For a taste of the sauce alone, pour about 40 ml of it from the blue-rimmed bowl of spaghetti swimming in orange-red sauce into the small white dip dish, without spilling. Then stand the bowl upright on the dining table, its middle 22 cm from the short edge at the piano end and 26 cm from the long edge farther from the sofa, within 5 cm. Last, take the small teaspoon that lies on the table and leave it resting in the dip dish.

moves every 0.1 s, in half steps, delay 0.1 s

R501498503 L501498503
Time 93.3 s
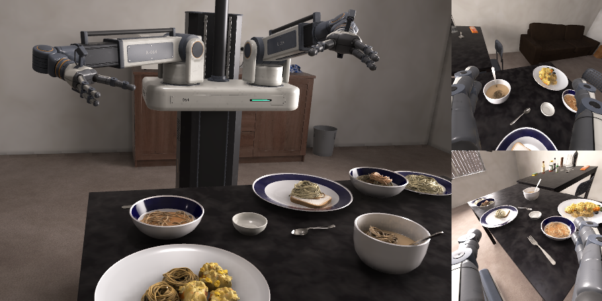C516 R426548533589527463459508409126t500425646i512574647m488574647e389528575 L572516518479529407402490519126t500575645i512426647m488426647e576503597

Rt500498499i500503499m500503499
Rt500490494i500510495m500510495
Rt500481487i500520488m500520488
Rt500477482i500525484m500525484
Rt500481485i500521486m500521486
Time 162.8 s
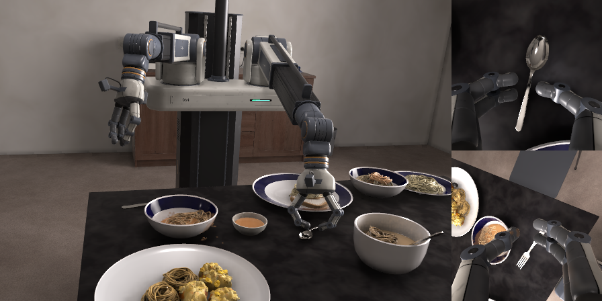C516 R439571504493589455434530569019t500481645i512517647m488517646e447517557 L560617485501592461411518541022t500520630i512481631m488481631e557554533

L501500503
hold
hold
Lt500493500i500506499m500505500
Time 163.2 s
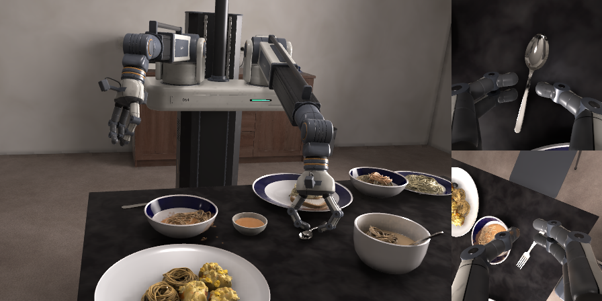C516 R439571504493589455434530569019t500481645i512517647m488517646e447517557 L560618485501592461411518541022t500520630i512481631m488481631e557555533

hold
Lm500505500
Lt500497500i500505500m500505500
Lt500498500i500505500m500505500
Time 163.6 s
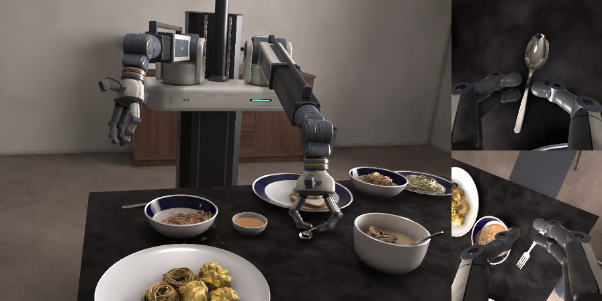C516 R439571504493589455434530569019t500481645i512517647m488517646e447517557 L560618485501592461411518541011t500514629i512486630m488485631e557555533

Lt500498500m500505500
Lt500497500i500505500m500505500
Lt500496500i500505500m500505500
Lt500501500i500505500m500500499
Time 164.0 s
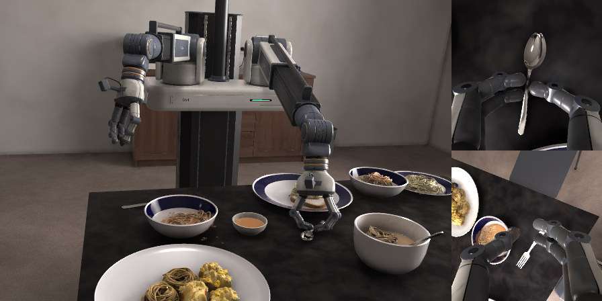C516 R439571504493589455434530569019t500481645i512517647m488517646e447517557 L560618485501592461411518541004t500512630i512491630m488490631e557555533

Lt500499498i500500499m500501499
Lt500497497i500501498m500502498
Lt500494496i500502498m500504498
hold
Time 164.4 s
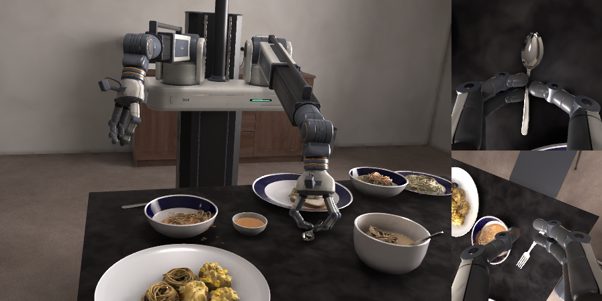C516 R439571504493589455434530569019t500481645i512517647m488517646e447517557 L560618485501592461411518541002t500511629i512493630m488491630e557555533

Li500504498m500505498
Lt500496498
hold
hold
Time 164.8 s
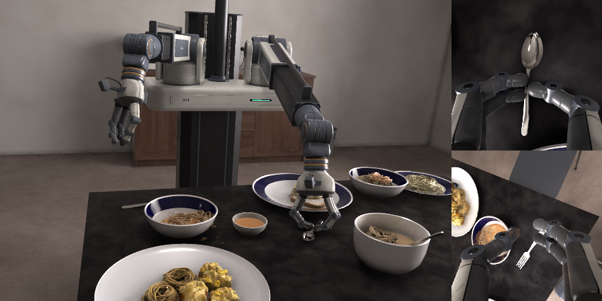C516 R439571504493589455434530569019t500481645i512517647m488517646e447517557 L560618485501592461411518541001t500510628i512493630m488492630e557555533

L499494502
L499492502
L497486503t500497499m500504498
L497482503t500498500i500502499m500503498
